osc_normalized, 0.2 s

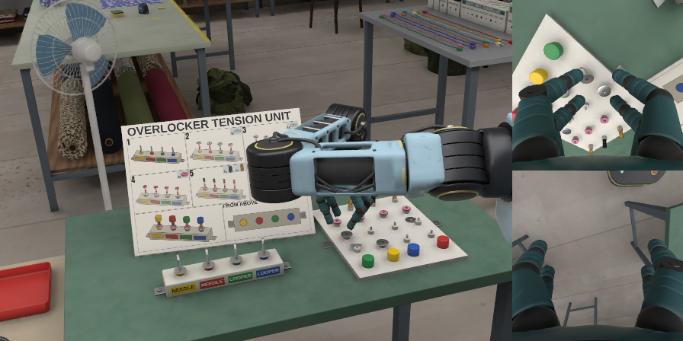R 361 -307 279, 0 0 -100, 0 100 0, 112, tips 19 -66 131, 19 66 131, -19 66 131, -19 -66 131. L 390 370 93, 0 1 -100, 51 86 1, 32, tips 19 24 131, 19 -24 131, -19 -24 131, -19 24 131. Base. Camera -801 492 770, 90 5 -42, 3 -100 -5

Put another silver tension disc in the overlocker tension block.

[0.000, 0.000, 0.000, 0.000, 0.000, 0.000, -1.00, 0.000, 0.000, 0.000, 0.000, 0.000, 0.000, 0.000, 0.000, 0.000, 0.000, 0.000, 0.000, 0.073, -0.231, -0.073, -0.012, 0.001, 0.321, 0.42, 0.000, 0.000, 0.000, 0.000, 0.000, 0.000, 0.000, 0.000, 0.000, 0.000, 0.000, 0.000, 0.000, 0.000, 0.000]
